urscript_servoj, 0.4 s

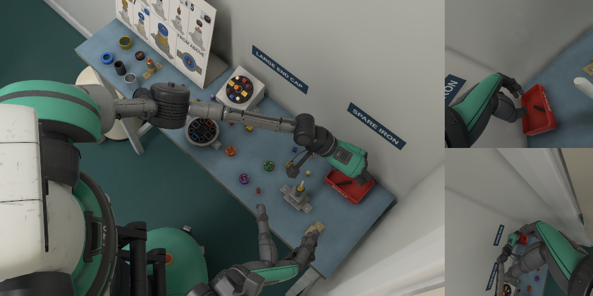R joints 17 13 -20 139 22 -82 110, 436 -10 378, 34 92 -22, 80 -40 -44, 96, tips 15 -12 123, 21 106 124, 4 106 125, -13 107 122, -28 104 102. L joints 45 24 -43 57 61 -31 -41, 675 175 69, 39 3 -92, -69 67 -27, 27, tips 15 -25 125, 24 -68 125, 6 -68 125, -9 -39 64, -21 -40 57. Torso joints 390. Base. Camera 320 -202 1166, 2 41 -91, 99 -11 -3
servoj([0.2962, 0.2322, -0.3485, 2.4259, 0.3919, -1.4392, 1.9268]) # right
rq_move(0) # right
set_thumb([0.015, -0.012, 0.123]) # right
set_index([0.021, 0.106, 0.124]) # right
set_middle([0.004, 0.106, 0.125]) # right
set_ring([-0.013, 0.107, 0.122]) # right
set_little([-0.028, 0.104, 0.102]) # right
servoj([0.7793, 0.4254, -0.7432, 0.9869, 1.0681, -0.5349, -0.7182]) # left
rq_move(183) # left
set_thumb([0.015, -0.025, 0.125]) # left
set_index([0.024, -0.068, 0.125]) # left
set_middle([0.006, -0.068, 0.125]) # left
set_ring([-0.009, -0.039, 0.064]) # left
set_little([-0.021, -0.040, 0.057]) # left
set_torso([0.390])
set_base([0.000, 0.000, 0.0000])

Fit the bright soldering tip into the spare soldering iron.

servoj([0.2967, 0.2320, -0.3486, 2.4272, 0.3914, -1.4408, 1.9275]) # right
servoj([0.7221, 0.4625, -0.7635, 1.2685, 0.7788, -0.7218, -0.2500]) # left
rq_move(184) # left
set_index([0.024, -0.067, 0.125]) # left
set_middle([0.006, -0.067, 0.125]) # left
set_ring([-0.009, -0.040, 0.065]) # left
set_little([-0.022, -0.040, 0.059]) # left
